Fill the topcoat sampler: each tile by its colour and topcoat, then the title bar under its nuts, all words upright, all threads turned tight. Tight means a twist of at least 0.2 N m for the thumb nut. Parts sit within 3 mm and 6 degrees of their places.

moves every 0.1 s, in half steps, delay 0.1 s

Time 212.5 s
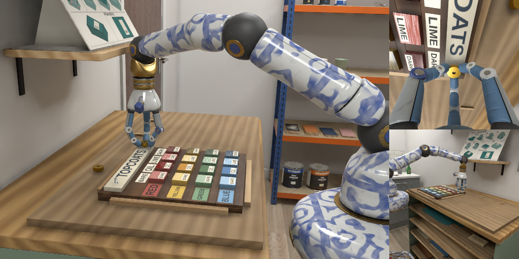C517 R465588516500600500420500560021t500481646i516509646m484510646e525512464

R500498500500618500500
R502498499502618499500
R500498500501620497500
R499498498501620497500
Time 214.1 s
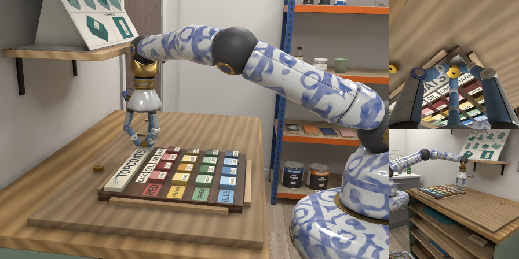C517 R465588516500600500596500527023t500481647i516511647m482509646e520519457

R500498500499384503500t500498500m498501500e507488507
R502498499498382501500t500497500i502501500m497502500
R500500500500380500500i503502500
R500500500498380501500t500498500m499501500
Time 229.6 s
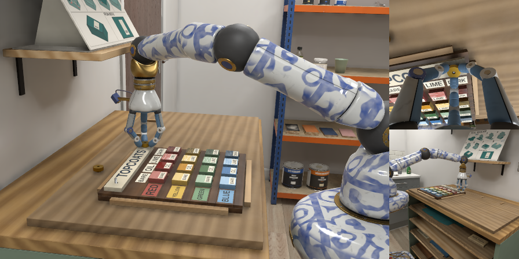C517 R465588516500600499582500557021t500481646i516508646m484509646e521517458

R499498498502570499500i492498497m509495496
R499498498500526500500
hold
Ri492497497
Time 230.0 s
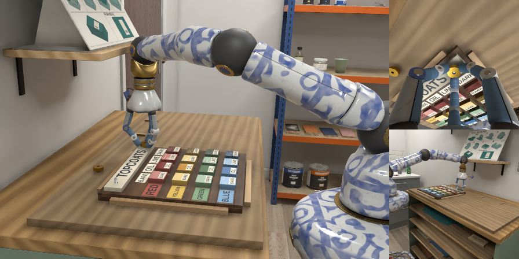C517 R465588516500600500598500518022t500481645i516509646m484510646e520520457

R500498500500498500500t500503499i494498498m507496497
R500498500500490500500t500501500i498499499m502499499
R500498500500474500500t500499500i501500500m499500500
R500496500500438500500t500499500i501501500m499501500
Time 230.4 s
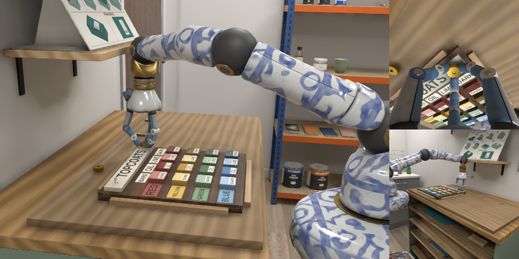C517 R465588516500600500597500524023t500481646i517509646m483510646e520519457

R502496499498402501500t500498500i502501500m499501500
R503498501498386501500t500497500i502501500m498502500e507490507
R501500502499384503500t500498500i502501500
R500500500499384503500
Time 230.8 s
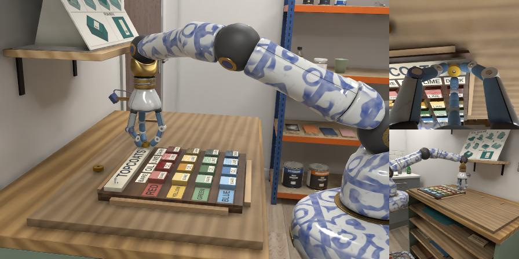C517 R465587516500600500558500582028t500478646i519510646m481511647e521517458

R500498500498382501500t500499500i502501500m498501500
R500498500500382500500t500498501i502501500
R500500500500382500500m498500500e506492508
R500500500498382501500i501501500
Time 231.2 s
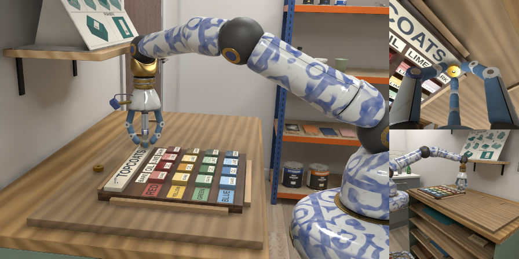C517 R465587516500600500474500597032t500477646i521512646m479513647e523514461

R500500500498384501500t500502500i498499500m502498500
R500500500498384501500t500505500i496498500m504497500
R502502499498382501500t500505500m505497500
R500502500499382503500t500505500i496498500m505497500
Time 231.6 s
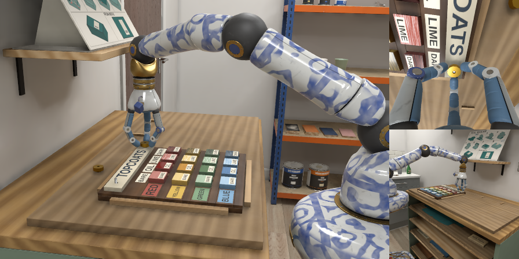C517 R465588516500600500409500542027t500479647i519511646m481511647e525512464

R500500500498392501500t500501500i499500500m501499500e507496510
Rt500503498i496498498m505498497
R500500500500500500500t500506497i492494496m509496495
R500500500500558500500t500506497i494495496m507497496
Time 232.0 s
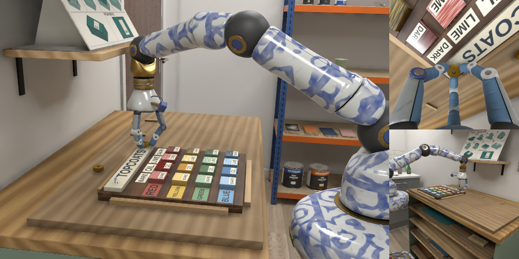C517 R465588516500600499401500485023t500480647i517510646m483509646e527511466

R500498500502598499500t500504498i496497498m504497498
R502498499502614499500i495498498
R502498499502618499500t500505498i494498498m504495498
R500498500502618499500t500506498i493497497m506494497
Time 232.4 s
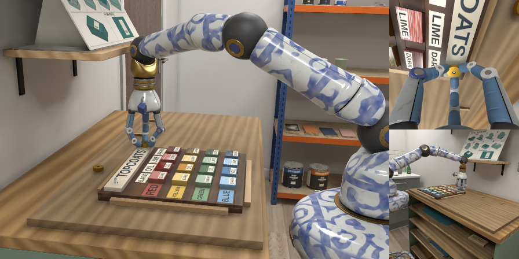C517 R465588516500600500415500553022t500481646i517509646m484510646e526512464

R500498500500618500500i492496497e486514486
R500498500500618500500
R500498500501616497500
R500498500501616497500
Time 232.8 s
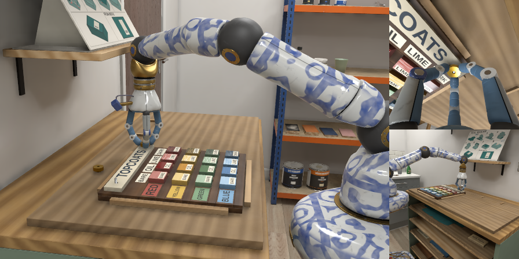C517 R465588516500600500487500599022t500481646i517509646m484510646e523514461

R500500500502618499500
R500498500502618499500t500505498i494499498m503492497
R500498500502618499500t500504498i496501498m501492497e490516485
R500500500502618499500i495501498m502491497
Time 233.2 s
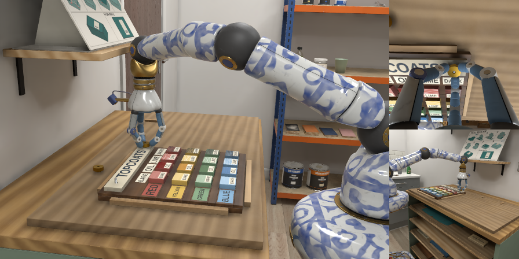C517 R465588516500600500568500574022t500481646i517508646m484510646e522517459

R500500500502610499500t500505498i493501498m505494497
R500500500500570500500t500503499i493501498m504494498
R500500500t500505498i494498497m506495497
R501500502500504500500t500503499i495498498m504498499
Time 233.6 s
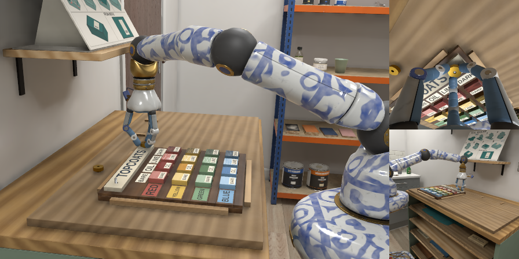C517 R465588516500600500598500519022t500482646i517510646m483507646e520519457

Ri494498497m505497498
Rt500504498i493498497m506497498
R501500502500498500500i494498498m505497498
R503500501500490500500t500501499i498499499m502499499
R503498501500476500500t500499500i501500500m499500500
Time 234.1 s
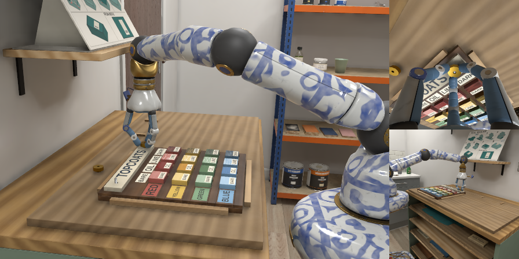C517 R465588516500600500598500520022t500482646i517509646m483507646e520519457

R500498500500440500500t500499500i501501500m499501500
R500498500498404501500t500499500i502502500m498502500
R500498500498386501500t500498500i502501500m498502500e506492506
R500498500499382503500t500502501i501501501m501503501
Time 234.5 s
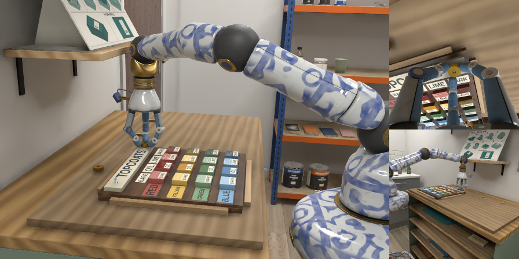C517 R465587516500600499574500567026t500479646i518511646m481508646e521518458

R500500500499384503500t500506498i493496497m509498497
R501502502498384501500t500512495i485491493m517493492
R500502500500384500500t500517491i478487487m523488486
R500502500500392500500i482487489m520490488
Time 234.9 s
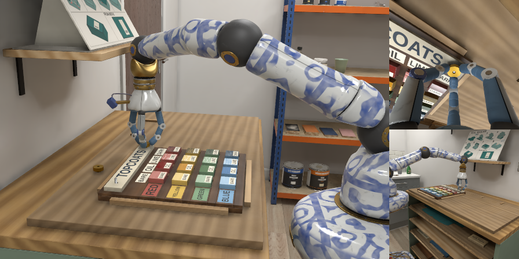C517 R465588516500600499497501600021t500482646i515511645m483508645e523515460

R502502499m521491489
R503502501498496501500i484487490
R502502499500536500500m520490489e494506492
R500502500500558500500
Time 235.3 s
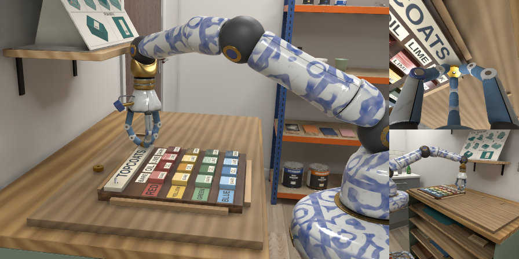C517 R465588516500600500467500594020t500482645i515510645m485509645e524514462

R500502500500566500500
R499502498500568500500i482489489m516487489
R499502498502570499500
R497502499501570497500i480491489m514485490
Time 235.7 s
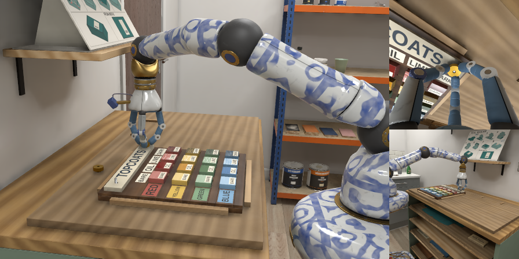C517 R465588516500600500514500599020t500482645i517508645m487510645e523515460

R497502499499568498500
R497504499500564500500
R497504499501542502500m513484490
R497502499500518500500
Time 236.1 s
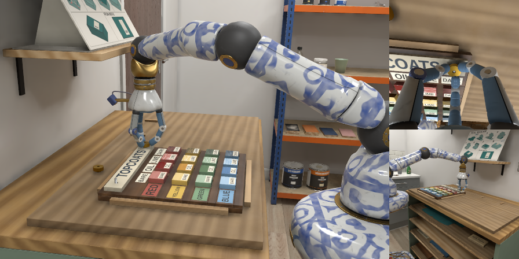C517 R465588516500600500556500583020t500482645i518507645m487511645e522516459

Ri479493489m512482490
hold
Rt500512495i484494493m511489493
R498500501t500504498i494498498m503495498e496508493
R498498501t500499500i501500500m499500500e497506495
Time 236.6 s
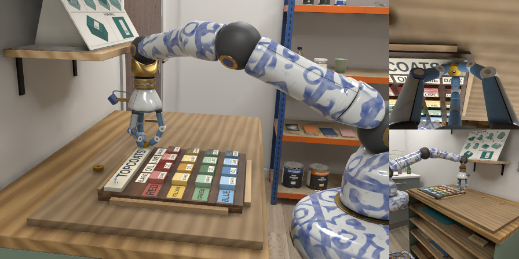C517 R465588516500600499558500581020t500482645i517507645m487511645e522517459

R497498499t500499500i501501500m499501500
Rt500498500i501501500m499500500
Rt500498500i502501500m499500500
Rt500497500i503502500m497500500
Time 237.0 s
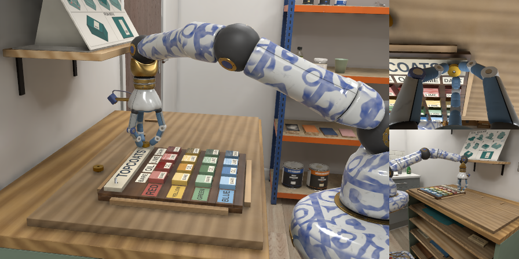C517 R465587516500600499559500581025t500479646i519508646m485513646e521517458

Ri502501500m497500499
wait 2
Rt500499500i501502500m497500501
Rt500498501i501503501m496500502
Ri501504501
R501500502t500498500m497500501
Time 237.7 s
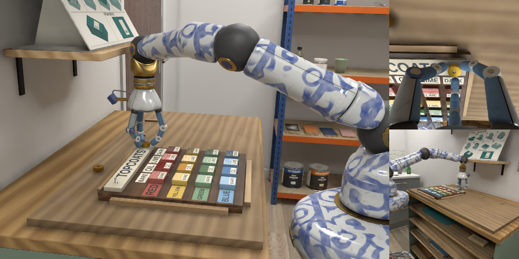C517 R465587516500600499559501581031t500476646i522510646m481513646e521517458

Rt500499500
hold
hold
R500500500500490500500t500501500m500499500
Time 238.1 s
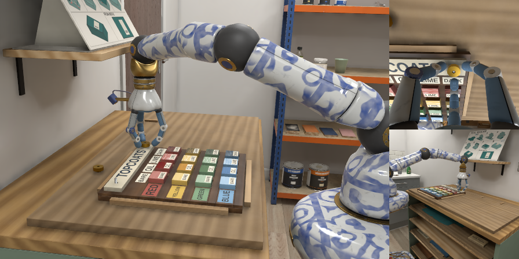C517 R465587516500600499559501581035t500474647i522512646m478513647e521517459

R500500500500474500500
R500500500501442502500
R502500499501410502500t500503500i498499500m502499500
R502502499498394501500t500505500i493496500m507496500
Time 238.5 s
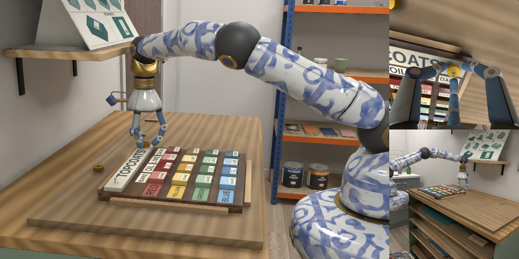C517 R465588516500600500531500595034t500475647i522513646m478512646e522516459

R500502500498392501500t500505500i491495500m509495500
R498502501498392501500t500505500i496498500m504498500
R500502500500400500500t500505500i498499500m502499500e504496507
R500502500500446500500t500503499i495496498m505497498
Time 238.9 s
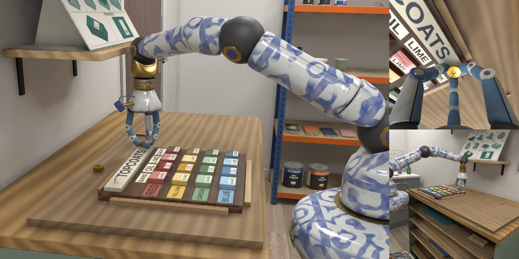C517 R465588516500600500454500589023t500480647i516511647m483509647e524514462

R502500499500498500500t500510495i486490492m513493493
R501500502500536500500t500516491i479486487m522488487
R500500500500558500500t500517491i477486485m523487486
R500500500500566500500
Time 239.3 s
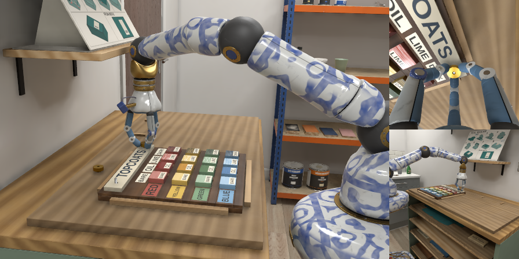C517 R465588516500600500456500590020t500482646i517508647m486510646e524514462

R500500500500566500500i475490486m519485487
R500500500502566499500
R499500498502568499500i473493486m515481488
R500498500500568500500i473496486m513478488
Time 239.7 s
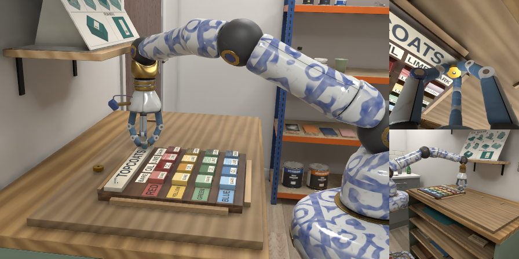C517 R465588516500600500504500600020t500482646i518504646m491514645e523515460

R500498500500562500500i473498486m511475487e491510494
R504498499499540498500i475500488m511473487
Rt501517491i476502489m510471487
R503498498500502500500t501517491i476503489m509470486
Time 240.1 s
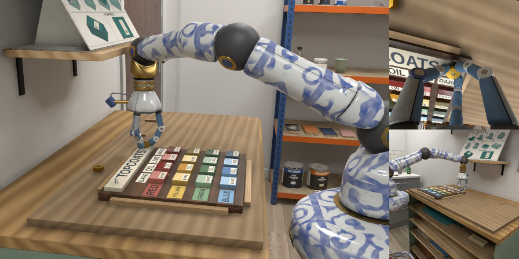C517 R465589517500600499539501592018t500482646i515502645m491516645e522517459

hold
Rt501513494i483500492m510477490
R502496496t500504498i494500498m505493497
R502492496t500499500i501499500m501500500
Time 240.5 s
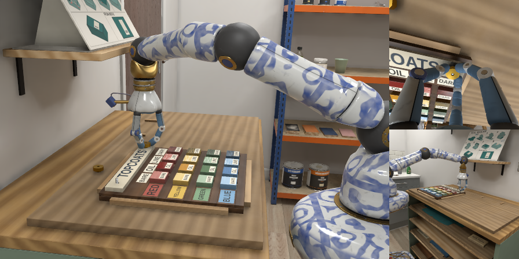C517 R465589516500600500539500592018t500482646i514503645m490516646e522517459

Rt500499500i501500500m500501500
Rt500498500i501500500m498500500
Rt500498500i501501499
Rt500494500i505504499m492500499
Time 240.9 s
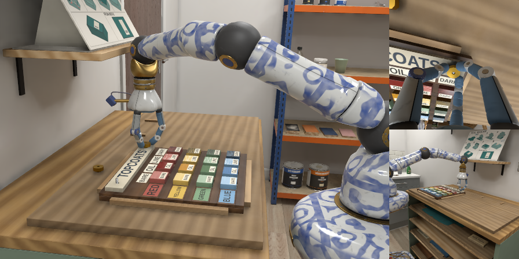C517 R465588516500600499539501592024t500480646i517503646m489519646e522516459

Rt500495500i506508500m491500500
Ri506509501m490500500
Rt500500501i502506502m494495501
R503500501500490500500
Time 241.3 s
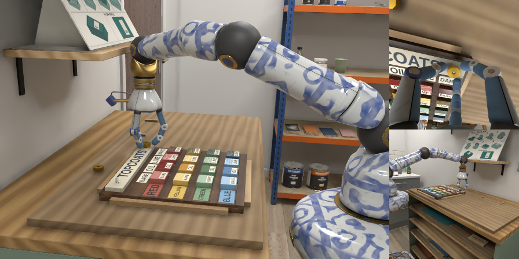C517 R465588516500600499539501592036t500475646i522511646m480518646e522516459

R504500499500476500500
R504498499500442500500i499500500
R502498499500410500500t500504500i497499500m502498500
R500500500499394503500t500506500i495498500m507496500
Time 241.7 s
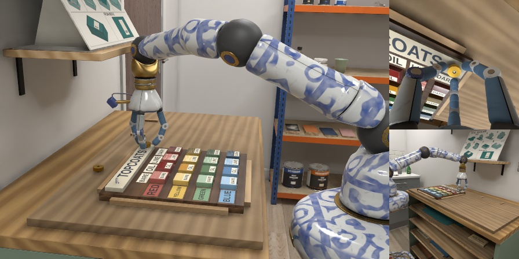C517 R466588516500600500509500600034t500476647i522512647m478513647e522515459

R500504500499390503500t500506500i495497500m509495500e507490510
R500504500498392501500t500506500i495497500m505497500
R500502500500400500500t500502500i495497500m504497500
Rt500505498i496497498m506497497
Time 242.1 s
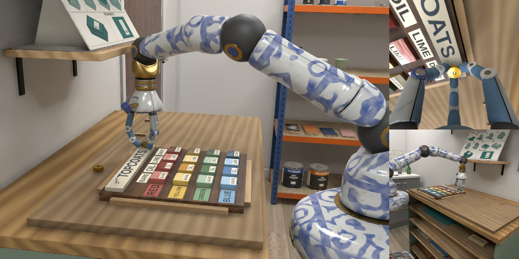C517 R466588516500600500435500576023t500481648i517510647m483509647e524513461

R500502500500498500500t500512494i488493493m515494493
R500502500500538500500t500516492i483489489m520492489
R500500500500558500500t500512494i487491492m516494492
R499500498500566500500t500515493i481490490m518491490
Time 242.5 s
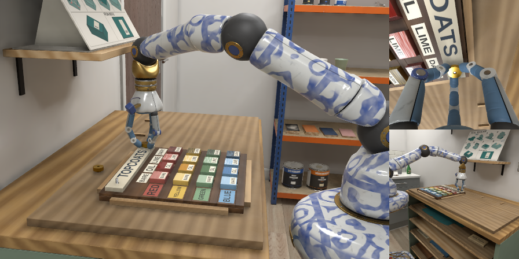C517 R466588516500600500437500578020t500482647i518508647m486509646e525512462

R497500499499568498500t500517491i478491487m518488488
R497500499499568498500t500519490i474492486m518484487e489516491
R498500501502566499500t500512494i481498492m512485491
R498500501502566499500t500514493i478500491m512482490
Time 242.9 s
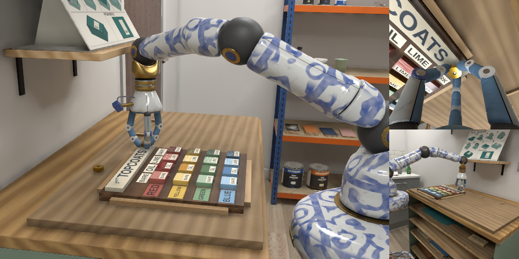C517 R466589516500600499482501598019t500484646i518503645m489514646e523514460

R501498502500564500500t500516492i476501490m513478488
R501498502500540500500t500517491i474502488m514475486
Ri473505488m512472486
R504498502500504500500i474507489m511470486
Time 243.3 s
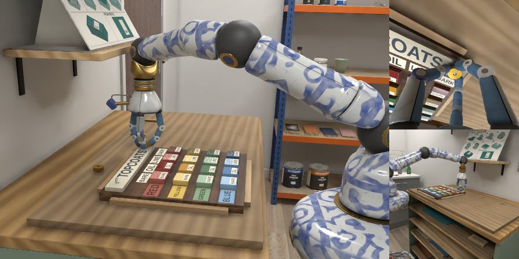C517 R465589516500600499517501599019t500484646i517500645m490517646e522516459

Rt501517491i474508489m511469486
Ri474509489m511468485
Rt501513493i480505492m511476489
R504496499t500505498i494500498m505493497
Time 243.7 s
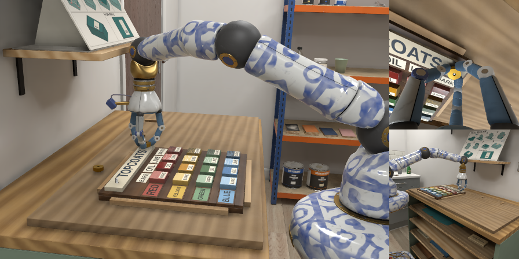C517 R465589516500600499518500598019t500484646i516501645m489517646e522516459

R504492499t500499500i501499500m500501500
Rt500499500i501500500m499500500
Rt500498500i501501500m498500500
Rt500498500i501502500m497500500
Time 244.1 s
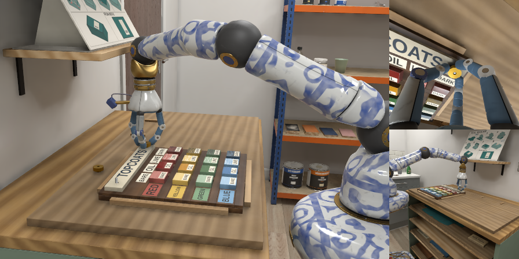C517 R465588516500600499518501598024t500481647i520500646m489519646e522516459

Rt500494500i503505500m494500500
Rt500494500i505508500m491498500
Rt500495500i504511501m492496501
Ri501508501m494496501
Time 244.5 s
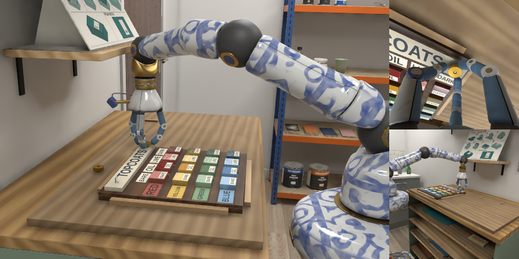C517 R466588516500600499518501598033t500476647i523506646m482517646e522515459

R500500500500498500500t500500499i498504501m498496501
R501500502501490502500t500501500m499498500
R502498503501478502500i498500500
R501498502500446500500m500499500
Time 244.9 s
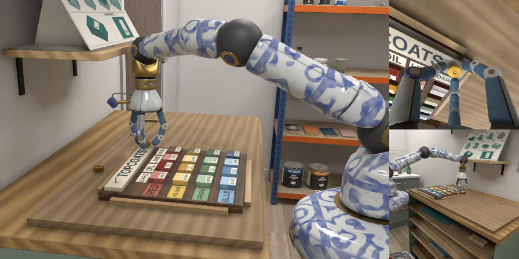C517 R466588516500600500513500599034t500475646i522512647m479513647e522515459

R501500502500412500500t500502500i497499500m502498500
R501502502498396501500t500505500i495498500m504497500
R500502500498392501500t500505500m505497500
R500504500498392501500t500505500i495497500m505497500e506496508
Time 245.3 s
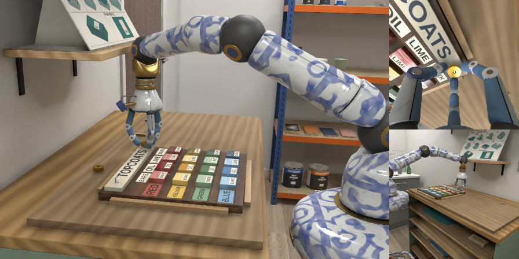C517 R466588516500600500451500587028t500478647i519511647m481511647e524513461

R500502500498398501500t500505500i495497500m505497500
R500502500500440500500t500502499i497498498m503498498
R500502500500492500500t500508496i489492494m513495494
R499502498500534500500t500514492i481487487m520491488
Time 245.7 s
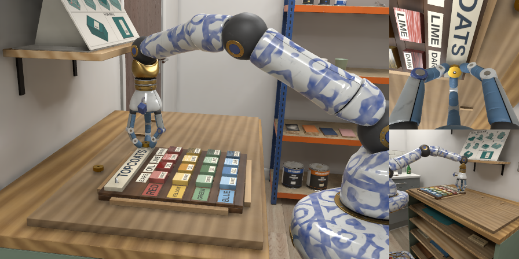C517 R466588517500600500412500547023t500481647i517511647m483508647e525512463

R500500500500556500500t500517491i479485486m523489486
R500500500502566499500m521488487
R499498498502568499500i477489487m519487488
R499500498500566500500i476492487m517487489
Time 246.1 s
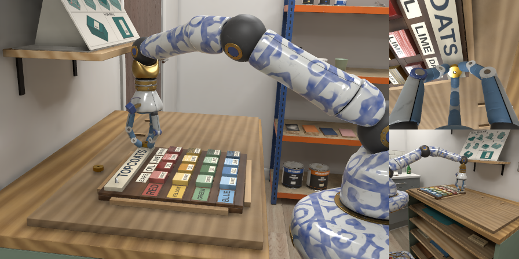C517 R466589517500600500438500578020t500482646i519506646m487510645e525513462

R498500497500566500500i474494487m515486489
R497500499502568499500
R498498501502566499500i475497487m515481488
R501498502500542500500i476501488m514478487
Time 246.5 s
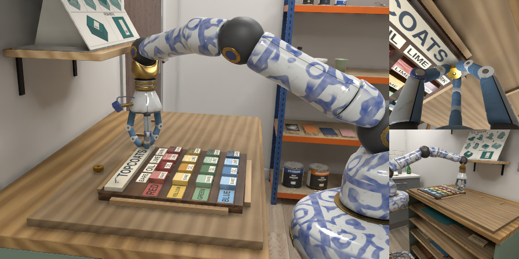C517 R465589516500600500482500598019t500483645i517501645m489514645e523514461

R501498502500516500500i475503489m513476487
Ri475505489m512474487
Ri474506489m511473487
Rt500513494i479504491m510478490
